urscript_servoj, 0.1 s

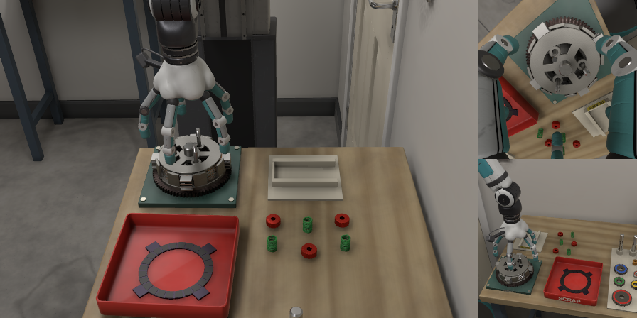R joints 0 31 121 0 28 -91, 500 -1 977, 0 0 -100, -2 100 0, 147, tips 0 -82 147, 78 -25 147, 48 66 147, -48 66 147, -78 -25 147. Torso joints 816. Base. Camera 1372 173 1562, -80 -8 -59, -7 100 -5
servoj([0.0050, 0.5340, 2.1127, 0.0004, 0.4974, -1.5964])
rq_move(18)
set_thumb([0.000, -0.082, 0.147])
set_index([0.078, -0.025, 0.147])
set_middle([0.048, 0.066, 0.147])
set_ring([-0.048, 0.066, 0.147])
set_little([-0.078, -0.025, 0.147])
set_torso([0.816])
set_base([0.000, 0.000, 0.0000])

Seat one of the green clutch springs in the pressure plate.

servoj([-0.0247, 0.5588, 2.0640, -0.0015, 0.5224, -1.5913])
rq_move(44)
set_thumb([0.000, -0.074, 0.146])
set_index([0.068, -0.022, 0.146])
set_middle([0.042, 0.058, 0.146])
set_ring([-0.042, 0.058, 0.147])
set_little([-0.068, -0.022, 0.146])
